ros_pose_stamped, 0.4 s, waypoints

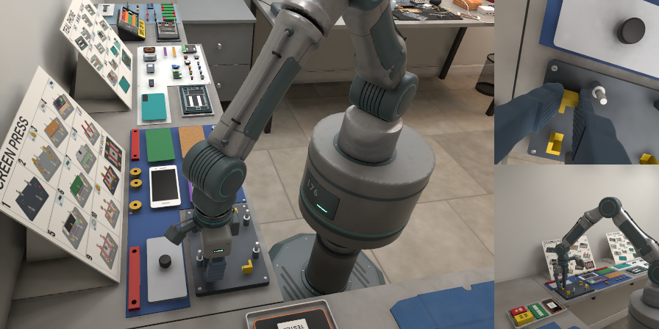R 566 146 33, 0 -2 -100, -28 -96 2, 17. Base. Camera 754 540 657, -41 -65 -64, -87 49 6
pose: {position: {x: 0.5665, y: 0.1465, z: 0.0332}, orientation: {x: 0.990, y: -0.144, z: 0.004, w: 0.009}}
gripper: {position: 0.0170}
base: {forward: 0.0000, left: 0.0000, turn_left: 0.000}

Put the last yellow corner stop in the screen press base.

pose: {position: {x: 0.5655, y: 0.1476, z: 0.0246}, orientation: {x: 0.990, y: -0.144, z: -0.001, w: 0.010}}
gripper: {position: 0.0121}
base: {forward: -0.0001, left: 0.0002, turn_left: 0.000}
